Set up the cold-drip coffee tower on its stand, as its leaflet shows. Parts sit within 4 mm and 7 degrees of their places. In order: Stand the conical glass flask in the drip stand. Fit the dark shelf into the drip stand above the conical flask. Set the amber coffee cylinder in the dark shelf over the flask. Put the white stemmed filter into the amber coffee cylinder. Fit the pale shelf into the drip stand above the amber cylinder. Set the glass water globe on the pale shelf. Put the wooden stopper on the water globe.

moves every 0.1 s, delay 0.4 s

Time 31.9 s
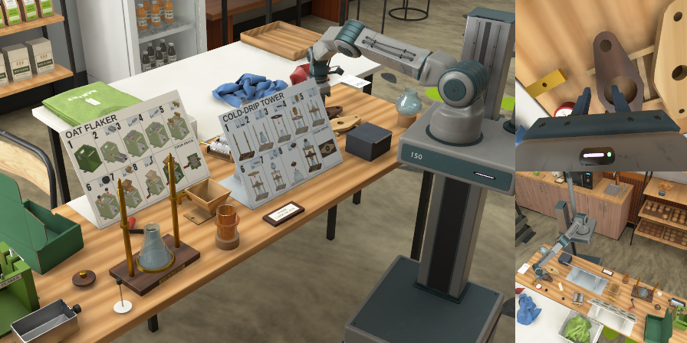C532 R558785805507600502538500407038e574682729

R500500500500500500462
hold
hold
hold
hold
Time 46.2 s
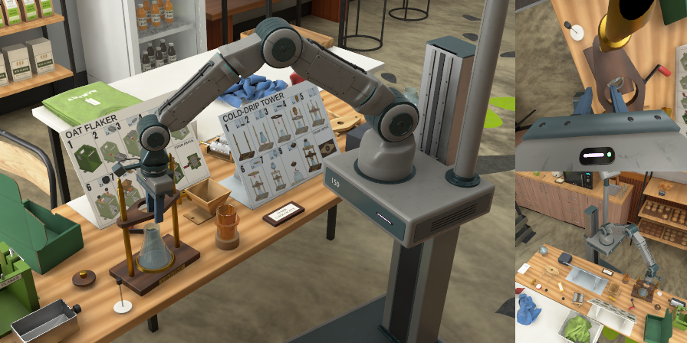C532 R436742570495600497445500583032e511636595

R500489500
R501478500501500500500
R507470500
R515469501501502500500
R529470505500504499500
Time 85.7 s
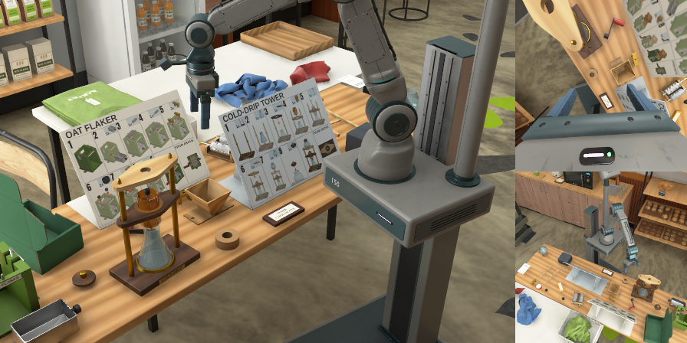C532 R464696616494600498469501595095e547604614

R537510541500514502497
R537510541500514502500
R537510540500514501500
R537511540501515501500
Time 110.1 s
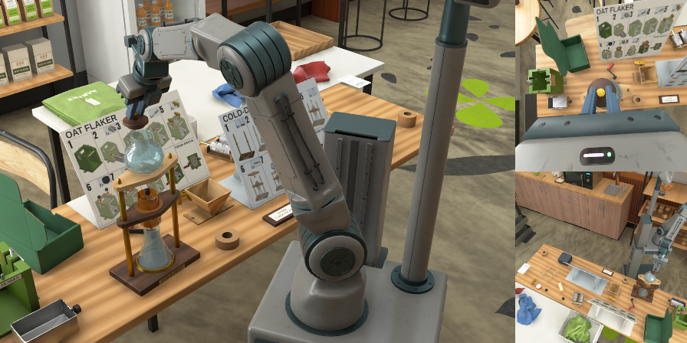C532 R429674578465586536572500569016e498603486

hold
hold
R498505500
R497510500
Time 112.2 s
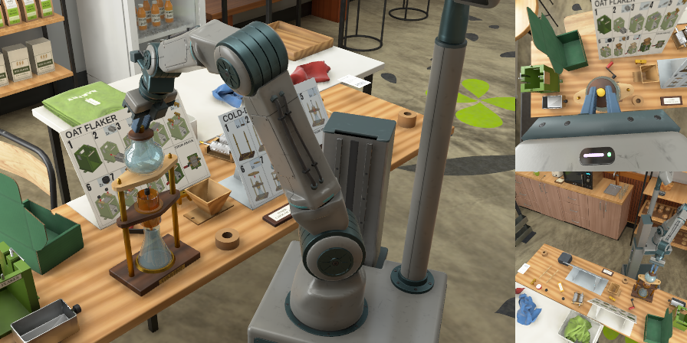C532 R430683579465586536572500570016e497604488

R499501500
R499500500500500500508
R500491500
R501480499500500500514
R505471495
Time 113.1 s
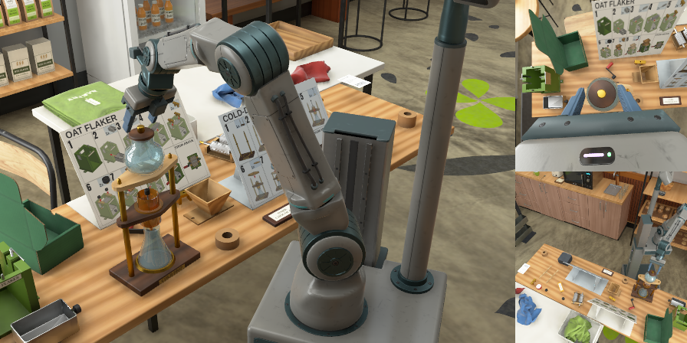C532 R430679579465586536572500570062e498603488

R534491468e587495527
R529492474499500500507
R523490480500500500500
R513494485
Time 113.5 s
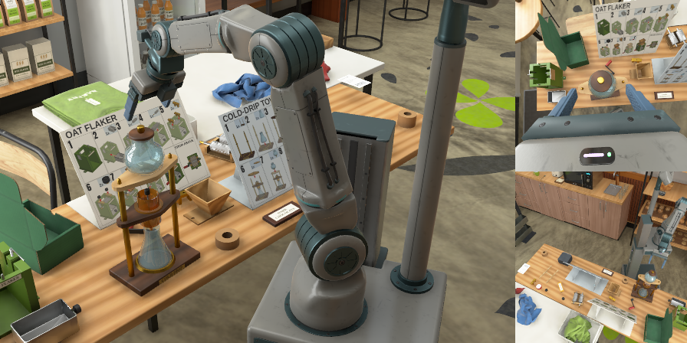C532 R438668571465586537572500570093e516598485

R505498493
R501500499
R500500500500500500500
R500500500
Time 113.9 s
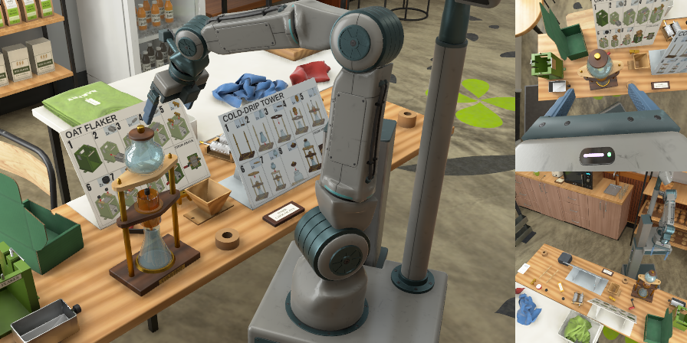C532 R450664560465586536571500570100e546598494

hold
hold
hold
hold
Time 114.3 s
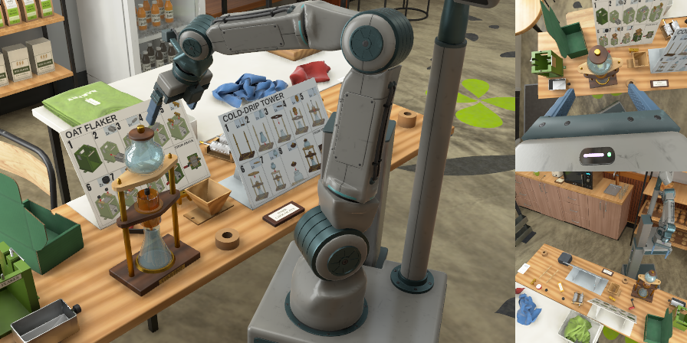C532 R452663559465586536571500570100e549598495

hold
hold
hold
hold
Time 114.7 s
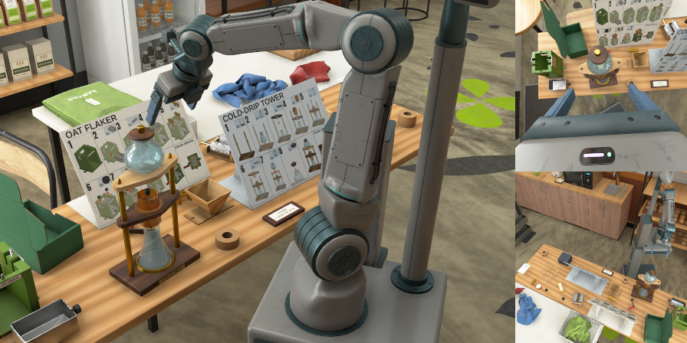C532 R452664559465586536571500570100e549598495

hold
hold
hold
hold
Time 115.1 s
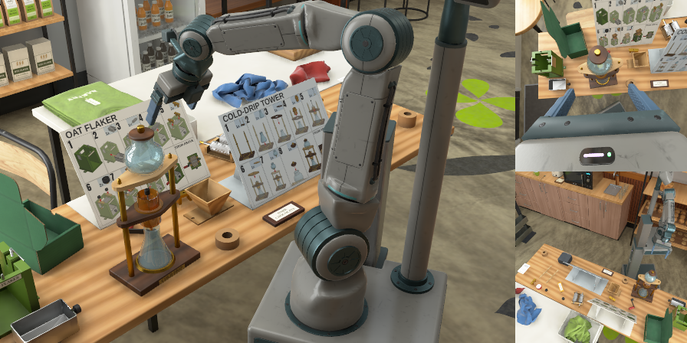C532 R452664559465586536571500570100e549598495

hold
hold
hold
hold
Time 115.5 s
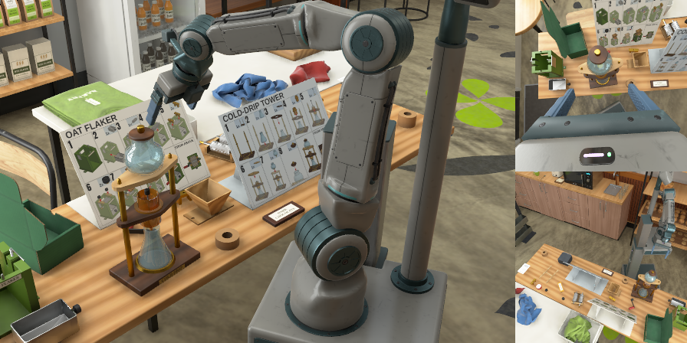C532 R452664559465586536571500570100e549598495

done
